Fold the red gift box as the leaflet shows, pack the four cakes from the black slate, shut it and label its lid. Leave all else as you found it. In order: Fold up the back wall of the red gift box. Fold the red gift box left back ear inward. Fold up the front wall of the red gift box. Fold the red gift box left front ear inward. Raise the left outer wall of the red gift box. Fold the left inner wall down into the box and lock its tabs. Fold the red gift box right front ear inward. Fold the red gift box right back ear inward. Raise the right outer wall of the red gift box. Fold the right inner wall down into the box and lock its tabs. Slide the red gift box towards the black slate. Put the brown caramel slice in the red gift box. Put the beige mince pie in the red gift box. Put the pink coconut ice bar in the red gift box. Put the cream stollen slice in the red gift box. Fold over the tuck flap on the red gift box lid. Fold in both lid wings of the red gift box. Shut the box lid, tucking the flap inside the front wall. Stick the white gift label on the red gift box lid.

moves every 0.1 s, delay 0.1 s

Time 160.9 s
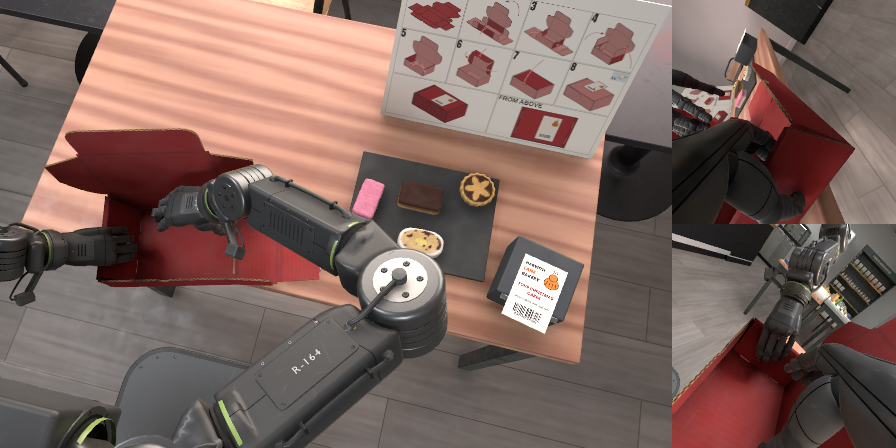C573 R437723320487599500401487506081t513490603i518590604m503589605r490590603l476587586e516654275 L399744313504594534400503503028t512478603i517436605m503439605r490440602l477439591e305675302

R495498514 L497504499500504500500t501492499i500505500m500504500r500502500l500502500
R498499505e496499505 L498502499500503500500t501492498i500506499m500505499
L500501499500503500500t501491498i500507499m500506499r499503500l500503500
L500502499500504500500t501490498i500508499
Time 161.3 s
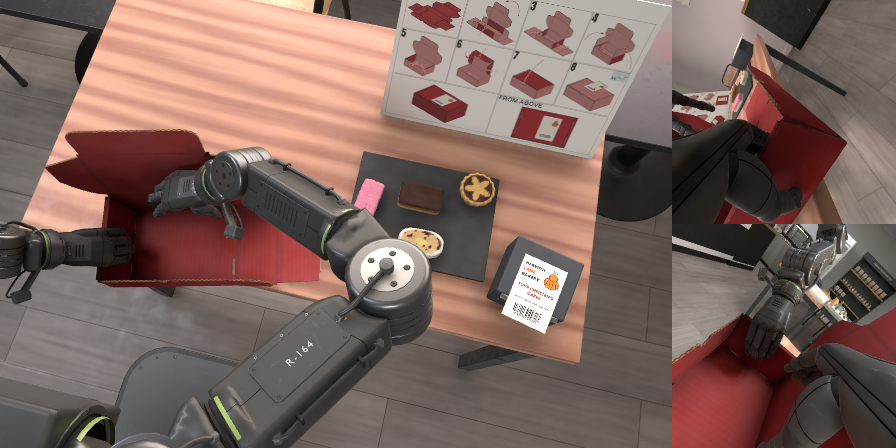C573 R436723324486599501401486505081t513490603i518590604m503589605r490590603l476587586e514654277 L398745313505594534400503507021t512474603i517439605m503441604r490442602l477441591e304674302

L499503501500505499500t501489497m501506499r500502500l500502500
L498503501500505499500t501487497i501508499r500502500l500502500
L496503501t501486495i501509498m501506498
L495503500t501485495i500510498m500507498r500502500l500502500
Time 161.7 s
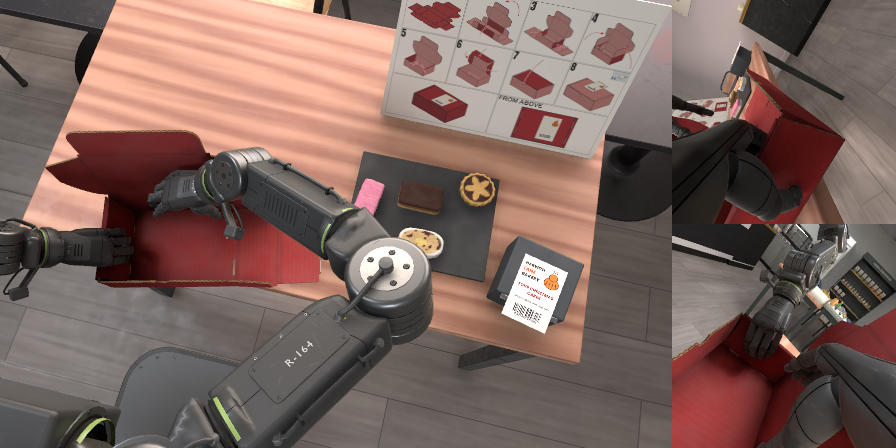C573 R436723324486599501401486505081t513490603i518590604m503589605r490590603l476587586e514654277 L398745313508594534401504512019t513473603i518440605m504443605r489445602l477443591e304672303

L494503500t501485495i500511498
L496503500500500501500t501484494i500512497m500508498r500503499
L501503500
L504503500t502482493i500512497r500503499
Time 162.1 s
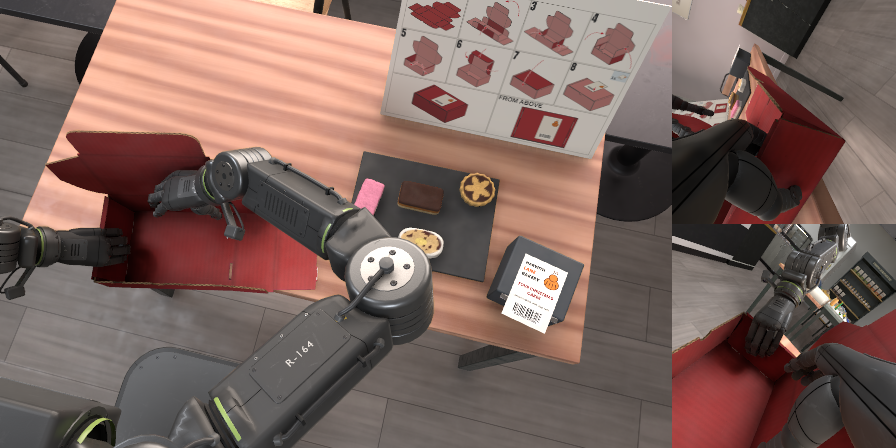C573 R436723324486599501401486505081t513490603i518590604m503589605r490590603l476587586e514654277 L397745313508594534401503513017t512473603i518442605m503444604r489446602l477444591e303672302

Lt502480492
Lt502479492i500512497m500508498l500501500
Lt502478491r501502500
Lt503478491i500512497m500508498r501503500l500502500
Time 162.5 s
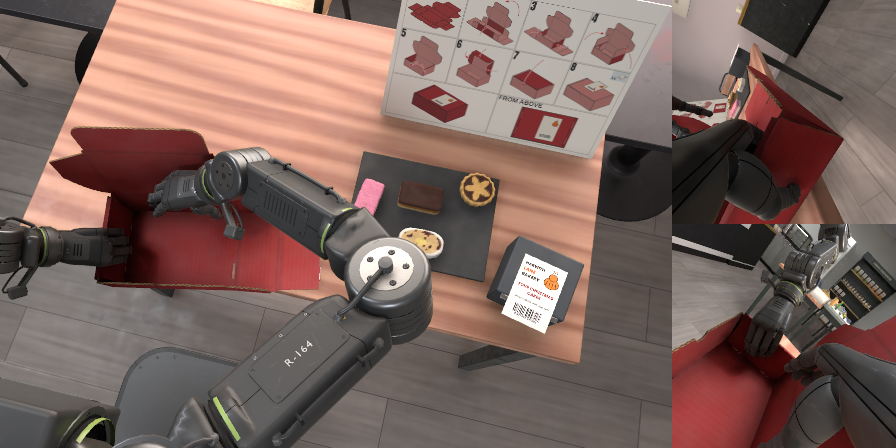C573 R436723324486599501401486505081t513490603i518590604m503589605r490590603l476587586e514654277 L397745313507594534401503513010t512469602i518446604m503447604r489448601l477445591e304672303

Lt503479491i499512497m501508498r501503499l500502500
Lt503479490i499512496m501509497l500502500
Lt503477489i499513496r500503499l500502500
Lt504476488i500514495m500510496r500502500l500502500
Lt504474487i500514495
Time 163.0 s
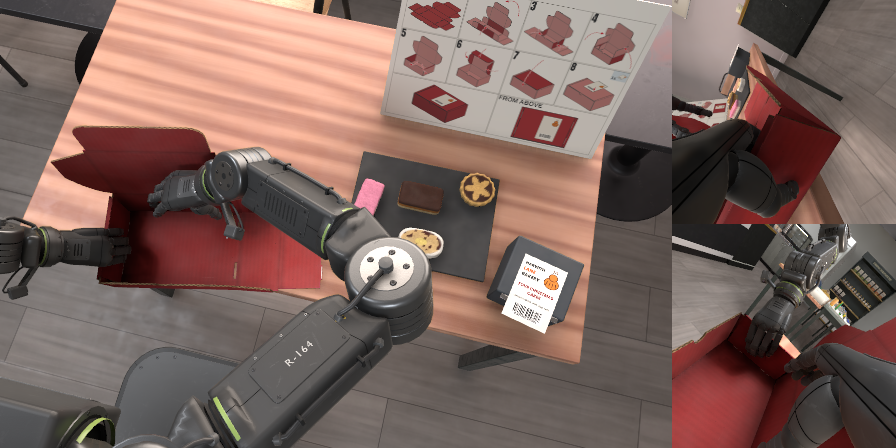C573 R436723324486599501401486505081t513490603i518590604m503589605r490590603l476587586e514654277 L397745313507594534401503513006t512467602i517448604m504449604r490449601l477447591e304672303

Li500514495m500510496r500503499l500502500
Lt504475486i499515494r500504499
Lt505474486i499516494m501511496
Lt505473484i499517493m501512495l500501500
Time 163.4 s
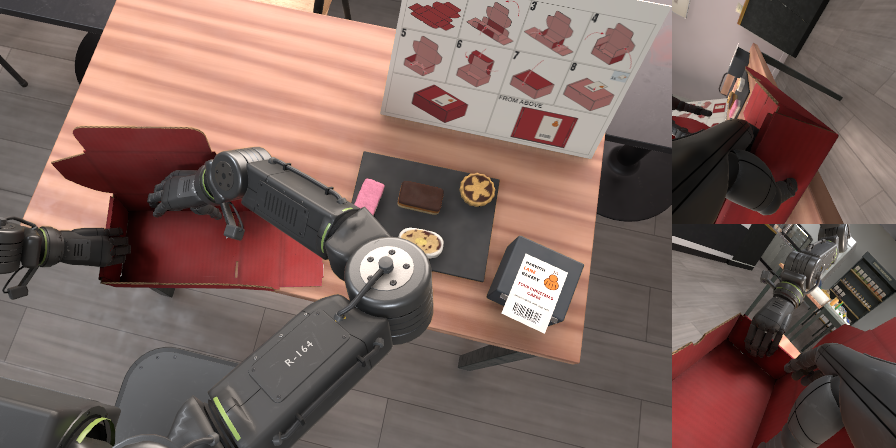C573 R436723324486599501401486505081t513490603i518590604m503589605r490590603l476587586e514654277 L397745313507594534401503513003t512465602i517448604m503449604r490450601l477449591e304672303

Lt505472484i500518493r500504498
R500500499 Lt505471482i501519492m501513494r500505498l500501500
hold
Lt505470481i500520491
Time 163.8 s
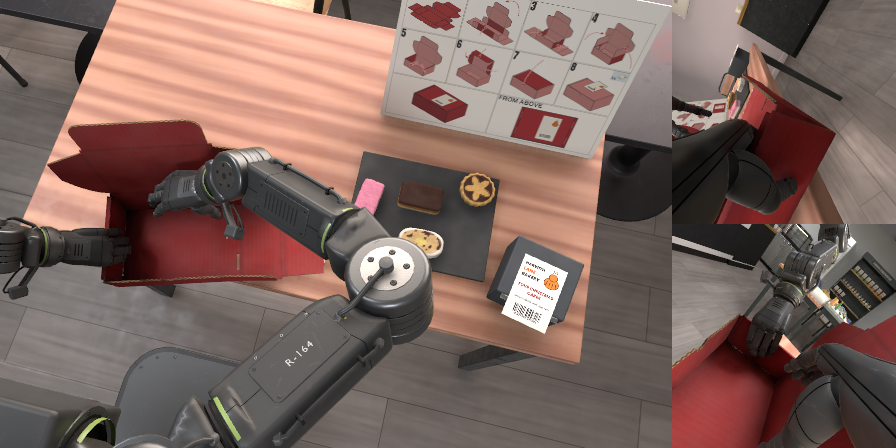C573 R436723324486599501401486505081t513490603i518590604m503589605r490590603l476587586e514654277 L398745313507594534401503513003t513465602i519448604m504450604r489451601l477450591e304672303

Lt504468479
hold
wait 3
Li495519491m499513494r501505498l501501500
hold
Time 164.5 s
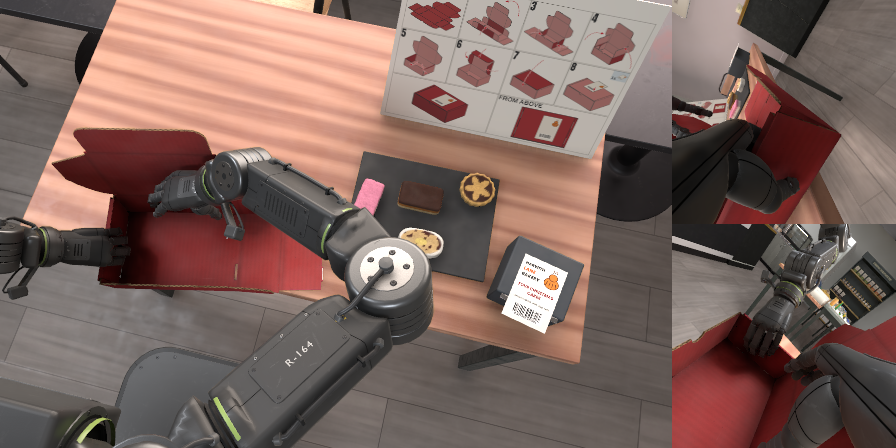C573 R436723324486599501401486505081t513490603i518590604m503589605r490590603l476587586e514654277 L397745313507594534401503513003t514465602i521449604m505450604r489451601l477450591e304672303

hold
Li492519491l502502499
hold
hold
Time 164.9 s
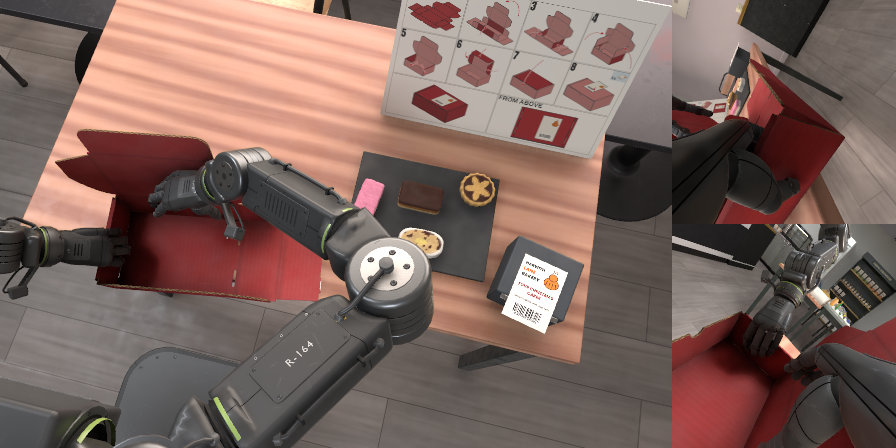C573 R436723323486599501401486505081t513490603i518590604m503589605r490590603l476587586e514654277 L398745313507594534401503513003t514466603i523451604m504451604r490451601l478451591e304672303

Ll501500500
hold
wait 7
Lt505467479i496520490r501506497
hold
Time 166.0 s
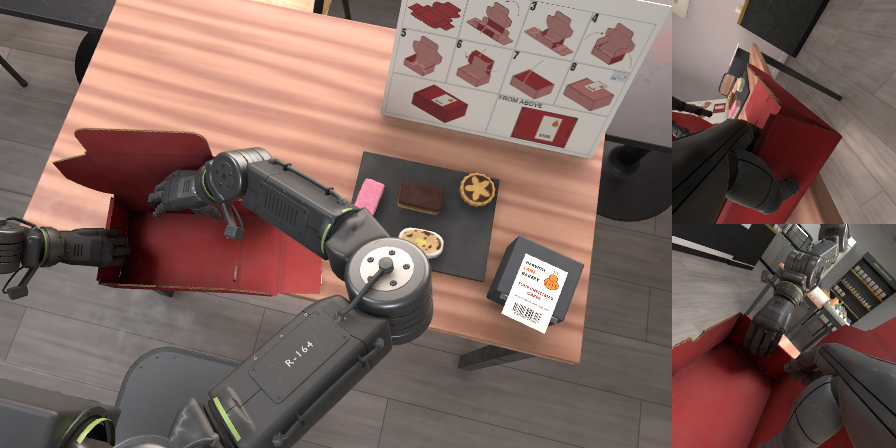C573 R436723323486599501401486505081t513490603i518590604m503589605r490590603l476587586e514654277 L397745313507594534401503513003t513466603i520450604m504451604r490451601l479450591e304672303

hold
Li501518492r500505498l498500500
hold
Lt505469480i501520491r500503499
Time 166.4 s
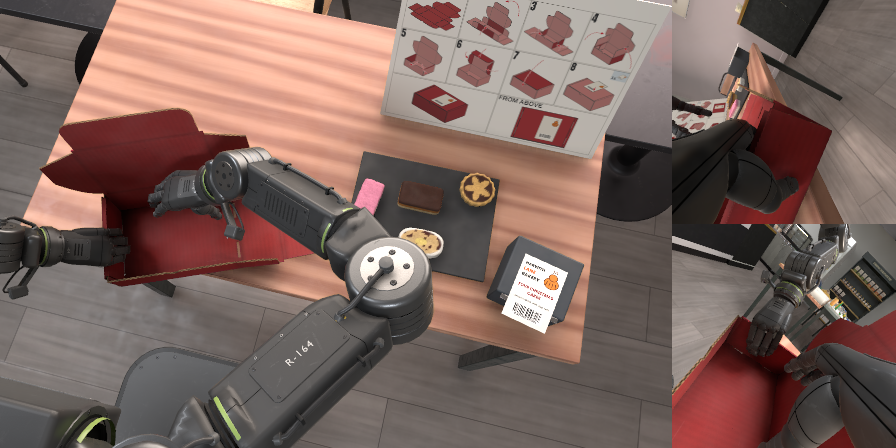C573 R436723324486599501401486505081t513490603i518590604m503589605r490590603l476587586e514654277 L397745313507594534401503513003t514465602i520448605m504451604r490453600l478451591e304672303

Li497523489l499501500
hold
hold
Lt504469481i501521491r500504498l500501500
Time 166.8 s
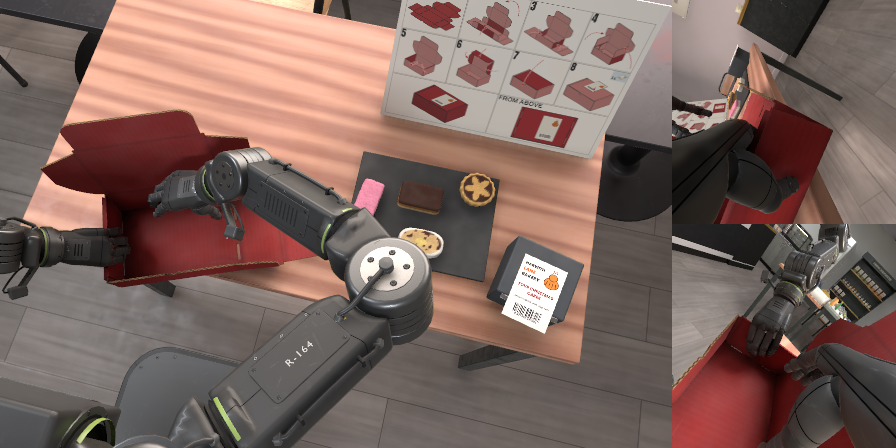C573 R436723324486599501401486505081t513490603i518590604m503589605r490590603l476587586e514654277 L397745313507594534401503513002t514464602i515448605m504451604r490453600l477452591e304672303

hold
hold
hold
Lt503471481i504520491m501513493l500501500
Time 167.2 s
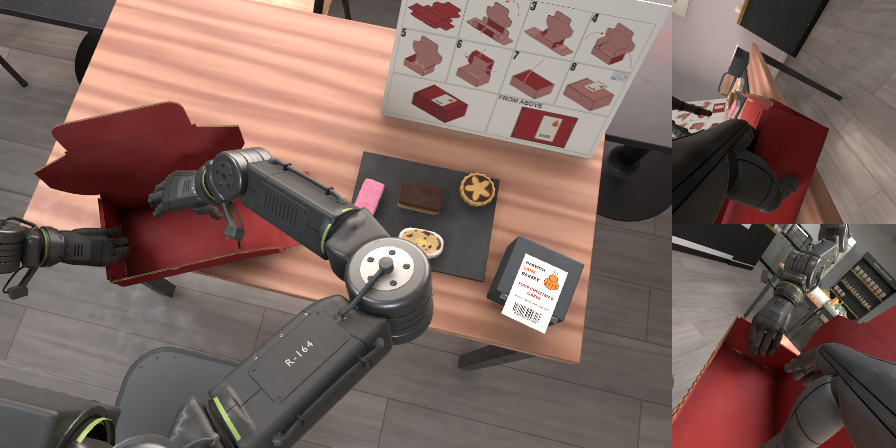C573 R436723324486599501401486505081t513490603i518590604m503589605r490590603l476587586e514654277 L397745313507594534401503513002t514464602i513448604m504451604r490454600l477453591e304672303

hold
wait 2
Lt502471482i503521490l500499500
hold
hold
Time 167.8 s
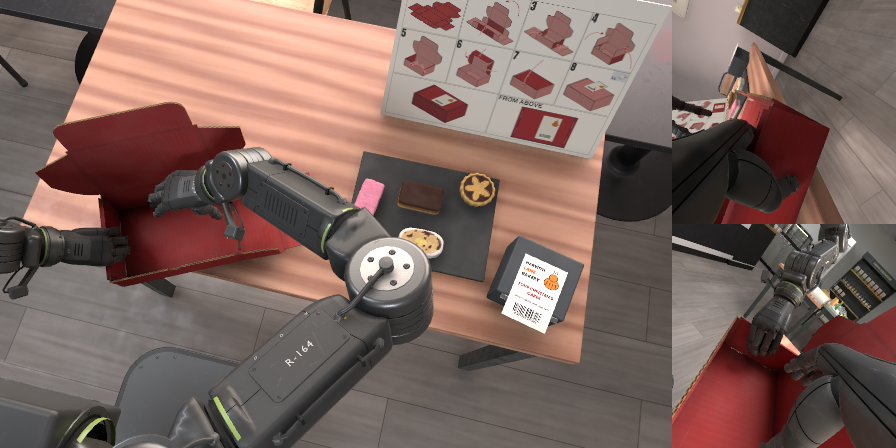C573 R436723324486599501401486505081t513490603i518590604m503589605r490590603l476587586e514654277 L397745313507594534401503513002t515464602i518448605m505451604r490454600l477452591e304672303

hold
hold
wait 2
Lt499470482i497522489r501503499l501501500
hold
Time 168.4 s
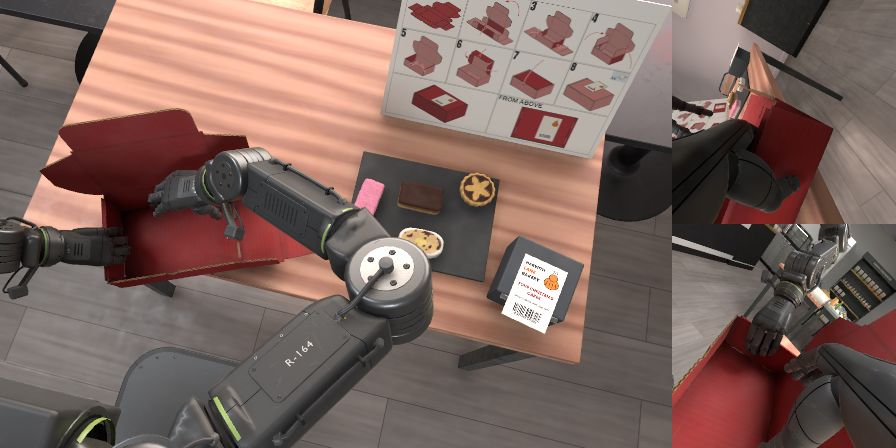C573 R436723324486599501401486505081t513490603i518590604m503589605r490590603l476587586e514654277 L397745313507594534401503513003t515465602i519448605m505451604r490454600l477452591e304672303

hold
hold
hold
hold
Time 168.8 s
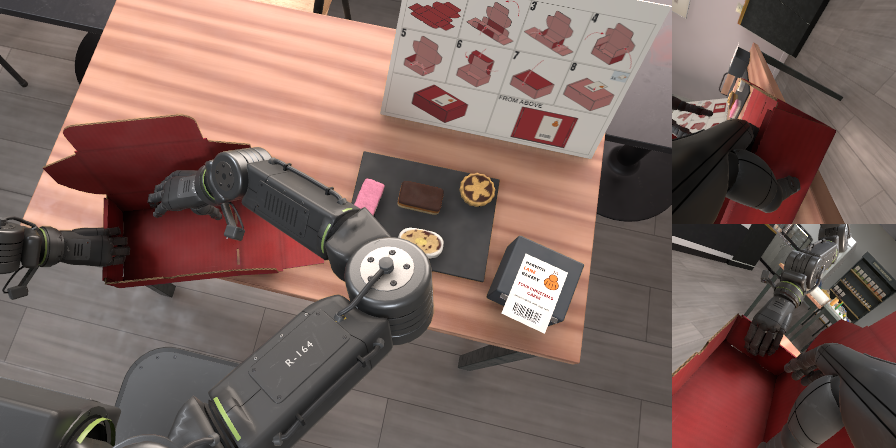C573 R436723324486599501401486505081t513490603i518590604m503589605r490590603l476587586e514654277 L398745313507594534401503513003t515465603i520449605m505451604r491453600l478453591e304672303

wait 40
Li497522489m499514492l500499500
hold
hold
hold
hold
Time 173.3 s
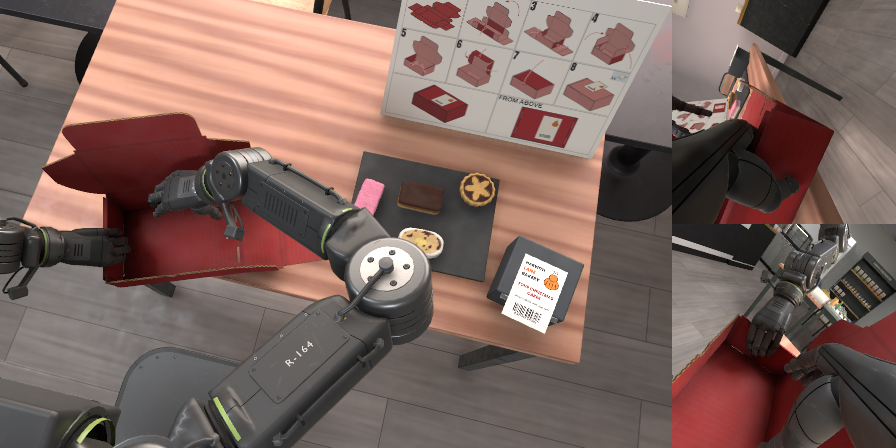C573 R436723324486599501401486505081t513490603i518590604m503589605r490590603l476587586e514654277 L397745313507594534401503513002t513465603i516448604m502451604r490453600l477452591e304672303

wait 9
R496499499500503500500 Lt500473484i501519491l500501500
R491499500500506500500 Lt498480490i501515494m502512493r500503499
R487498501500508500500 L500502502500501500500t497484493i500513495m502511494r500502499
R486498501500508500500 L500502503500503500500t497487494i499511496m502509495l500499500
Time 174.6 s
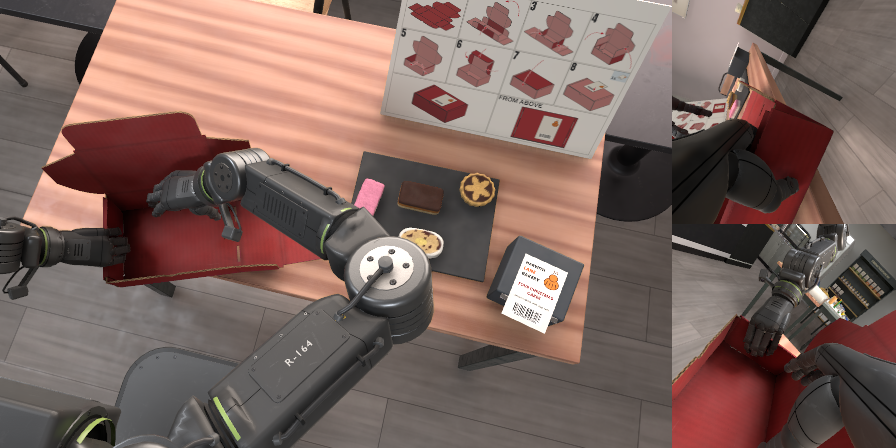C573 R435723324486599501401486509081t513490603i518590604m503589605r490590603l476587586e513653278 L397745313507594534401503513003t513466603i518448605m502451604r490453600l477453591e304672303

R485498501500509500500 L499502506500506500500t497488495i499509496
R485498501500509500500 L499502508500508499500t498489496i500508497m501508496r500501500
R485498501500509500500 L499502509500510499500t498490497i500507498m501507497
R486498501500509500500 L500501510500510500500t498491497m501506497r501500500
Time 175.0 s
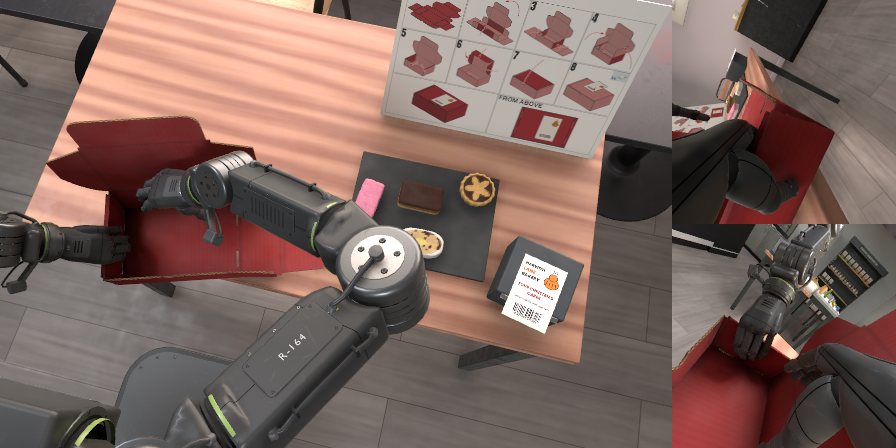C573 R430722324487599503403486519081t513490603i518590604m503589605r490590603l476587586e511650281 L397745315510594533402503519004t512467603i516449604m503451604r490453600l477452591e305669306

R486498501500509500500e486480515 L500501511500511500500i501505499r500501500
R486499501500509500500e484478516 L500502511500510500500
R485501502501508500500e481477517 L500502511500511500500t499491497m500505497r499500500e510486513
R483503502501507500500e478482518 L499502511500510500500r500501499e521472523
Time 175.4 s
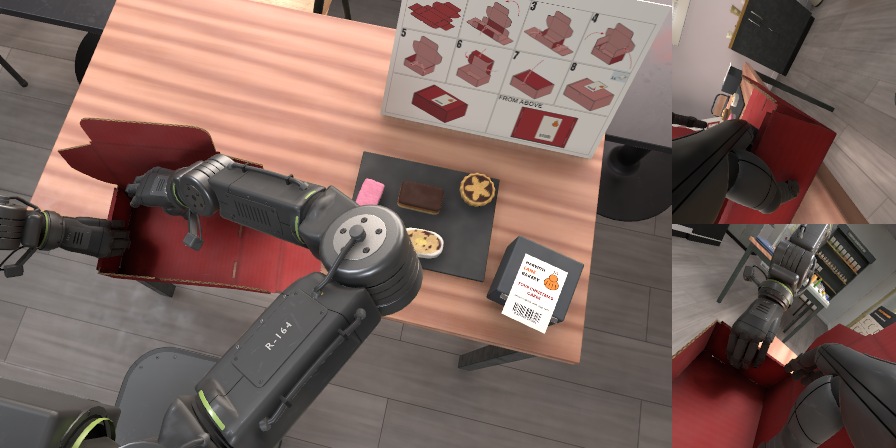C573 R425722325487599504405487529081t513490603i518590604m503589605r490590603l476587586e506643286 L398745318513594532405503531005t512467603i517449605m504451604r490452601l477452591e309662311

R480507502e478492517 L500501511499511500500t499492497e528467527
R478512503500503501500e480506515 L499501511500511500500e533461529
R478516504e484520511 L500501512500510500500r501500500
R479516505e487526508 L499501511500510500500
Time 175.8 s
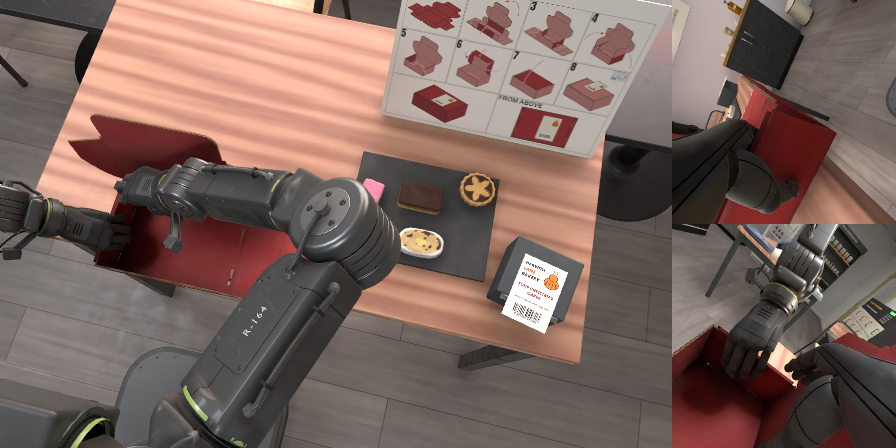C573 R419725327487599505407486534081t513490603i518590604m503589605r490590603l476587586e500643291 L398745321518594530410504542005t512467603i517449605m504451604r490452600l477452591e317652319

R485512503e492523504 L499501508
Re494513503
hold
hold
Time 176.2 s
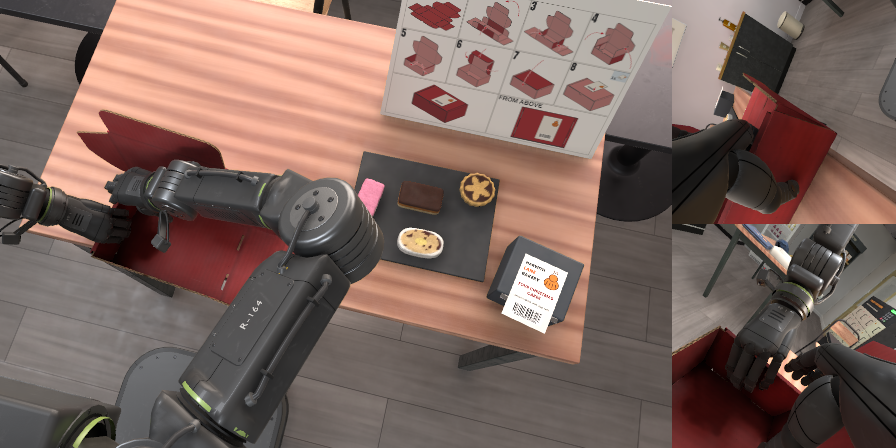C573 R414729328487599505407486534081t513490603i518590604m503589605r490590603l476587586e498649292 L397745324520594528413504549005t512467603i517449605m504451604r491451601l477452591e323647322

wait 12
Lt500492497m500505498r499501499
hold
hold
hold
hold
hold
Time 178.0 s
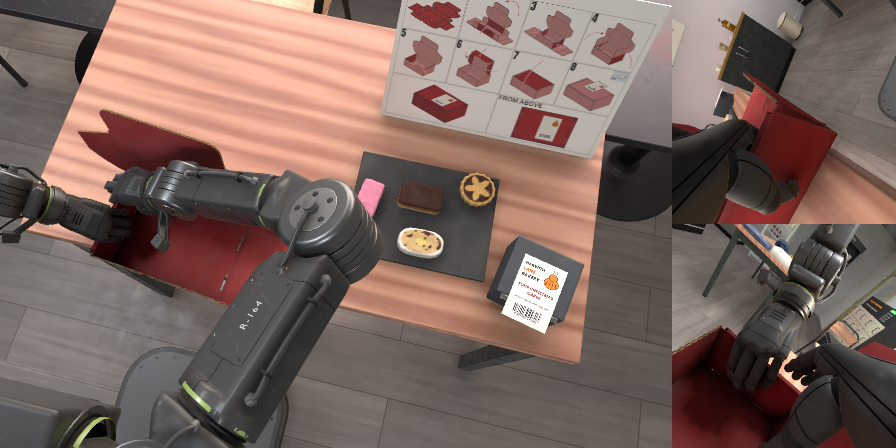C573 R414729328487599505407486534081t513490603i518590604m503589605r490590603l476587586e498649292 L397745324520594528413503549005t513467603i517449605m504450604r491451600l477452591e323647322

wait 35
Lt501493498r501500500
hold
hold
hold
hold
hold
hold
hold
hold
R499507497500503500500
R499514497500506500500
R499518497500506500500
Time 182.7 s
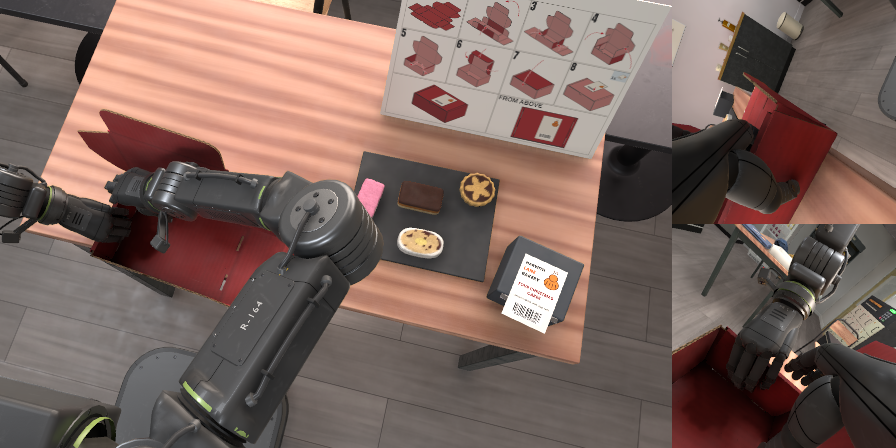C573 R414731328487599505408486536081t513490603i518590604m503589605r490590603l476587586e498652291 L397745324520594528413504549005t513467603i517449605m504450604r491451600l477452591e323647322

R500516498
R500513498
R501515498 Lt500492497r499497501
R502516499m500496502
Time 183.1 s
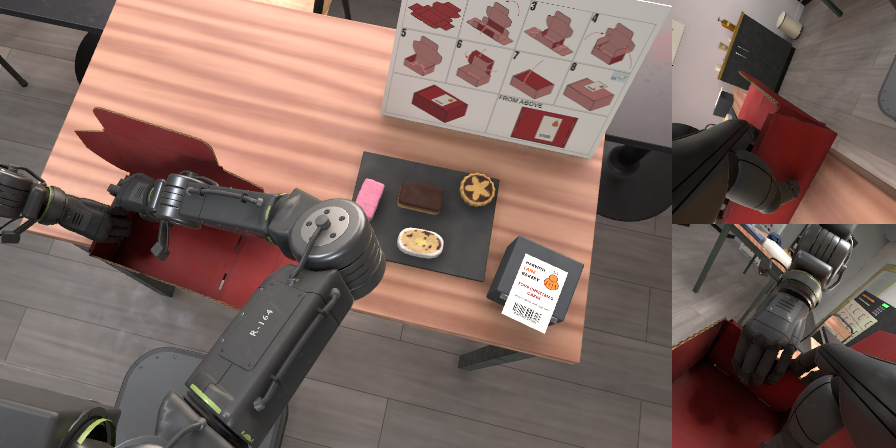C573 R414734328485599507409484539081t513490603i518590604m504596602r490590603l476587586e500658289 L397745324520594529413503549005t513468604i517450604m504452604r491451600l477452591e323646322

R503517498m500492504
R504517498m499486505 Lt501489496m500502499
R504517498m499480507
R504515498m499474508
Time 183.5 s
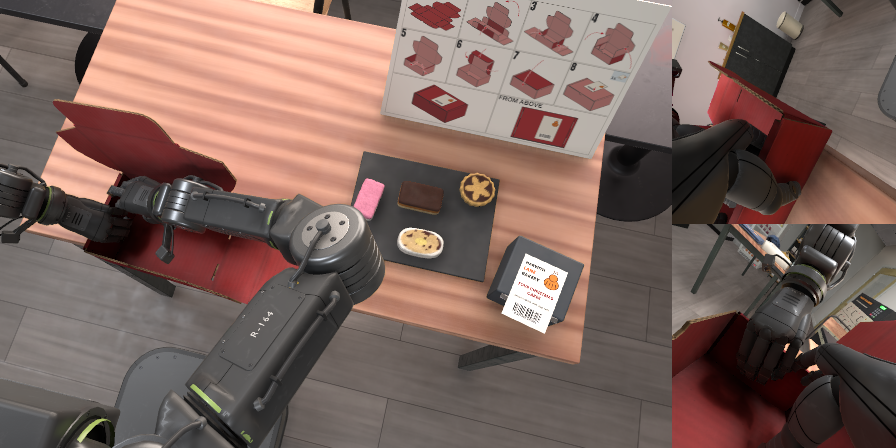C573 R414737328484598508410482539081t513490603i518590604m504609599r490590603l476587586e500660289 L397746324520594528413503549006t513469604i517449605m504452603r490448601l477452591e323647322

R503509498i500499500m499470508
R503498498m499466508 Lt499491497
R503484498m499462508 Lt500489496
R503472497m499459507 Lm500503499
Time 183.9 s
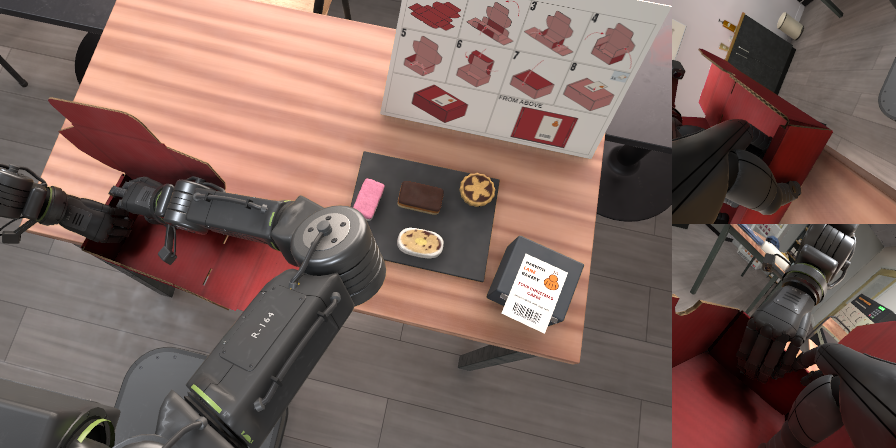C573 R414735328484598508410482539081t513490603i518589604m503600602r490590603l476587586e500659288 L397746324520594528413504549006t512468603i517449605m504450604r490448601l477452591e324647322

R502468497m500463504 Lt501491497i500506498m500505499
R501475498m500480500
R499484498m500512500 Lt502492498i500505498
Rt500499500m500522499
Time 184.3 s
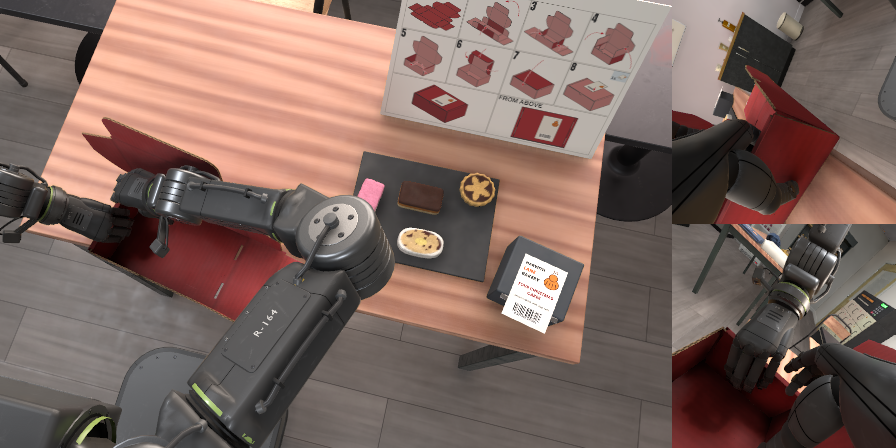C573 R415727327487599506409485539076t513490603i518589604m503568606r490590603l476587586e502652289 L397746324520594528413504549005t512467603i517449605m503450605r490448601l477451592e323647322

Rm500521499
Rm500511498
Rm500505499
hold
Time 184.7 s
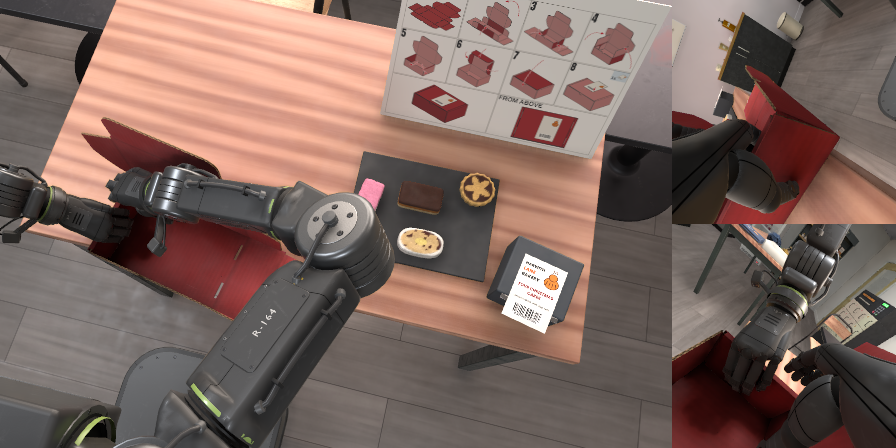C573 R415727327487599506409486539081t513489603i518589604m503589605r490590603l476587586e502652289 L397746324520594528413504549005t512467604i518449604m503450605r490448601l477451592e323647322

R505496495500503500500 Lt501495499i500503499m500503499
R514488488500508501500 Lt500500499i500501500m500501500l501500500
R523483482501514505500 Lt500501500i500499500m500499500r500499500l500499500
R529482479504520511500 Lt500502500i500498500m500498500r500498500l500498500
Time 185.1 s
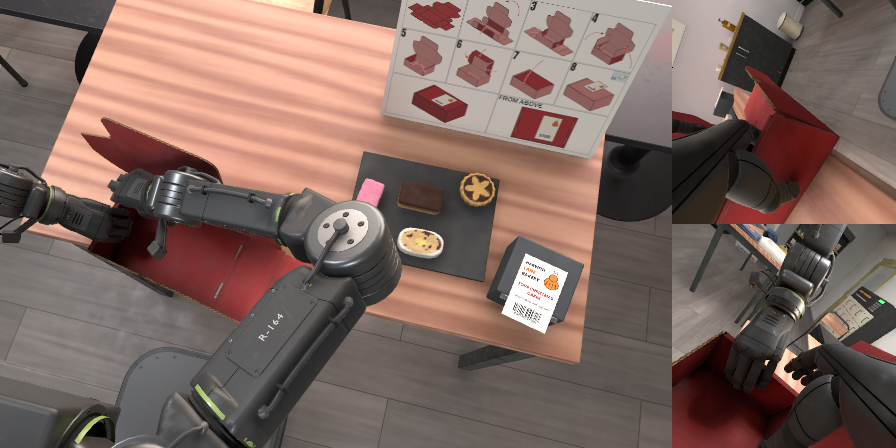C573 R418724325486599507412485546081t513489603i518589604m503590605r490590603l476587586e508654284 L397746324520594528413504549007t512469603i518448605m503450605r490448601l478451592e323647322

R531485478505525516500 L501496499500501501500t500502500i500497500m500497500r500497500l499497500
R531488480506527519500 L501489499498501501500t500503500i500497500m500497500r500496500l500496500
R529491481507527519500 L501483499497502502500t500511500i500491500m500492500r500491501l500491500e510479504
R525493484507524517500 L501478499496502502500t501515501i500487501m500488500r500488501l501488501e502482501
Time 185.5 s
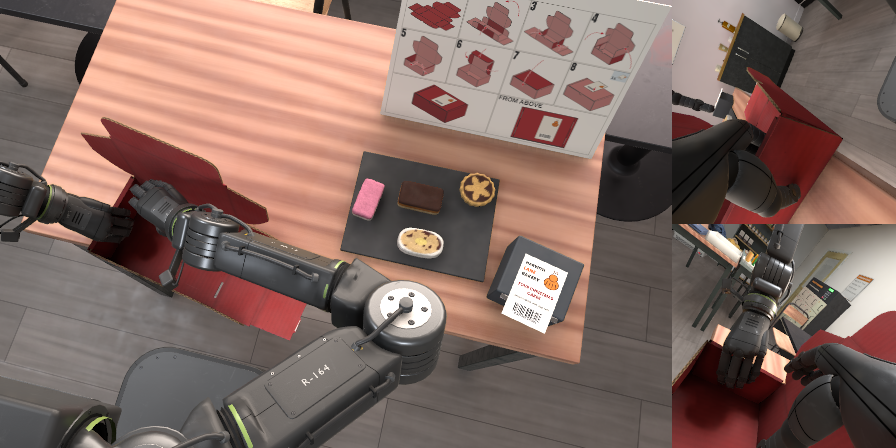C573 R427719318471594519434466567081t513489603i518589604m503590605r490590602l476587586e520670261 L398743324519595526413504550015t512473604i518444605m503445605r490443601l477446592e325643323

R521495486506521515500 L501476499496502503500t501514501i500489501m500489500l500488500e499483499
R518496487505519514500 L500475499495502503500i500495500r500495500l499491500e497481498
R518496487505519514500 L501475500494501504500r500499500e501480499
R521495484506524518500 L508471500491498506500e512475502
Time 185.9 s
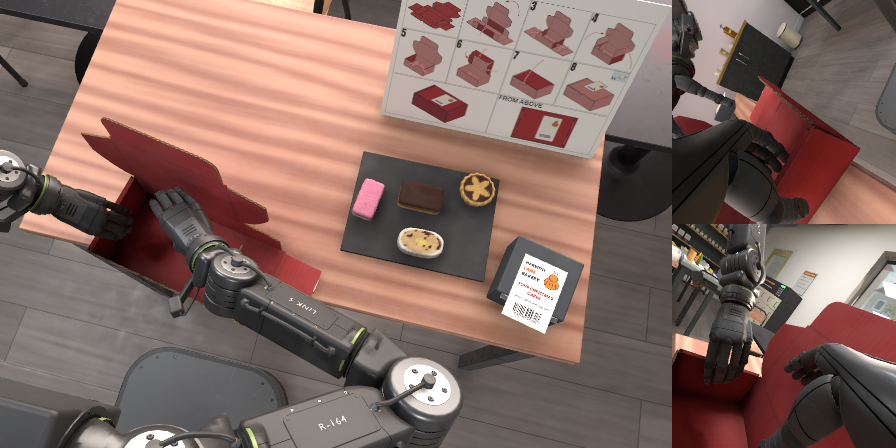C573 R434717315462587533457452577081t513489603i518589604m503590605r490590602l476587586e523679242 L398735324517596521415504552039t512486605i518434605m503435605r490434602l477433592e324637323

R525494481507528521500 L518470501488493508500e523472505
R529493478508531523500 L531476502485486510500e543474510
R531492477509533524500 L539490502484481510500
R531493477509534525500e460527418 L541511501487482508500
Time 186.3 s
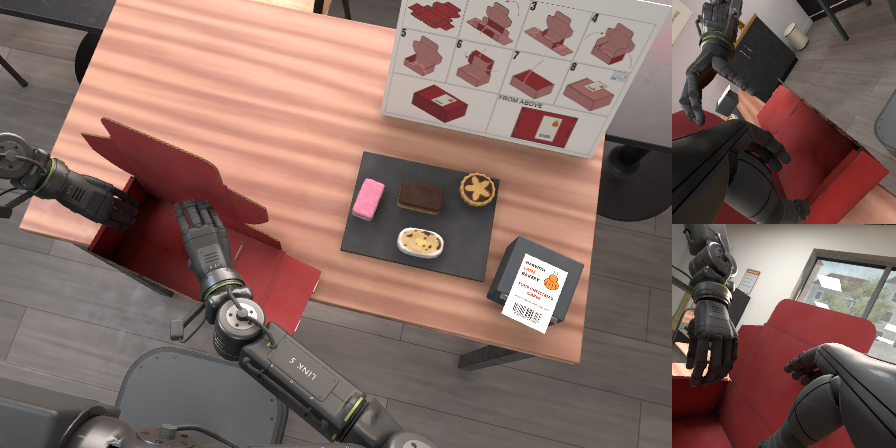C573 R442714309456573553497440580081t513489603i518589604m503590605r490590602l476587586e517688217 L406727324505600507409502541039t512487605i518435605m503435605r490434602l477432592e336628325

R531495475508534525500 L537530499492485505500
R530498471506533524500 L531545497496489502500
R529504463503530523500 L524550495499492501500
R528514451498526523500e463484434 L516545496
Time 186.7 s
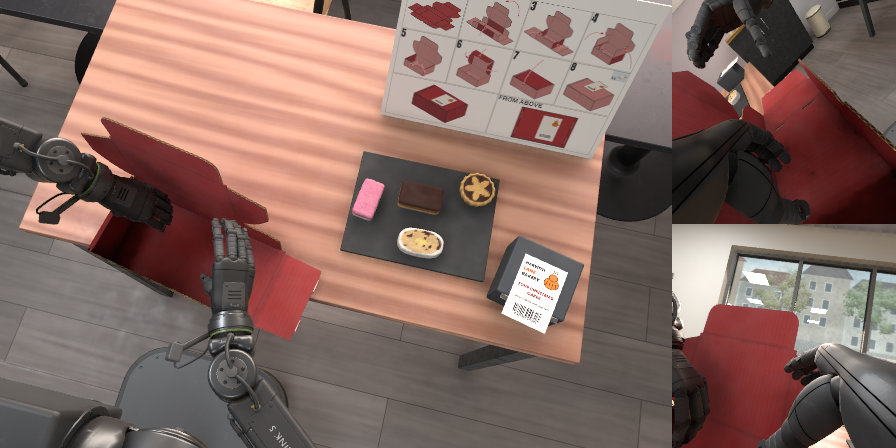C573 R452712301461556573542440568081t513489603i518589604m503590605r490590602l476587586e502693192 L417739324500600500404500527039t512487605i518435605m503435605r490434602l477432592e350637328

R526526444494521523500e477470443 L509537496
R521538445493516522500e486470458 L504528498
R514549455493512518500e488482475 L501521499
R505560472496508514500 L499513500
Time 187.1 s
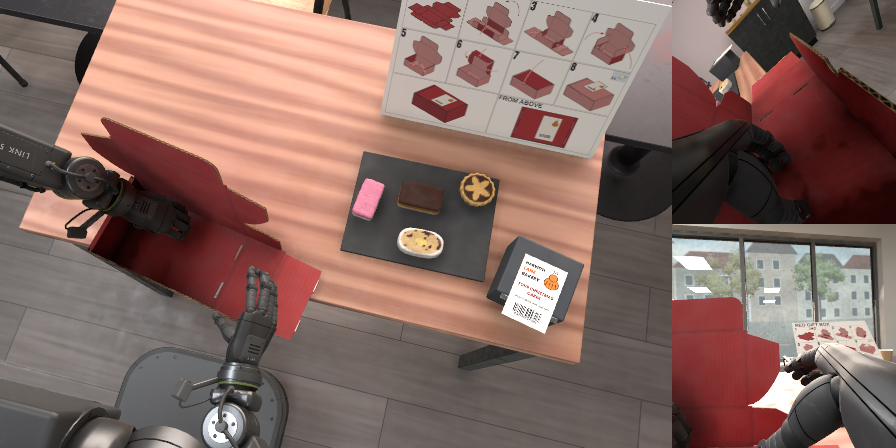C573 R460722284463552577568458560081t513489603i518589604m503590605r490590602l476587586e496685177 L420749323500600500403500525040t512487605i518435605m503435605r490434602l477432592e353647329

R499562487498505509500 L498510500
R496545497 L498510500i500499501
R497524500499501502500
Lm500498501
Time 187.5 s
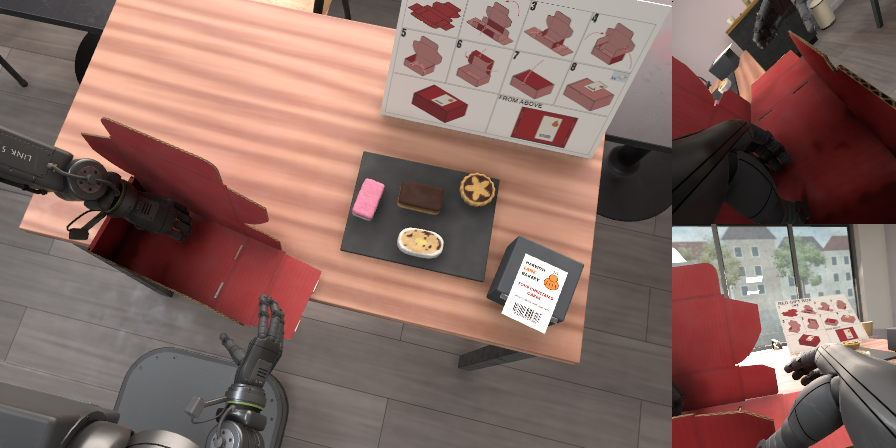C573 R460738281463549579573464558081t513489603i518589604m503590605r490590602l476587586e492690178 L420749323500600500403499525040t512488604i518435605m503436605r490434602l477432592e353647329

Lt500498500
R500500501
hold
R504501511499500502500 L498510500500500500500m500497501
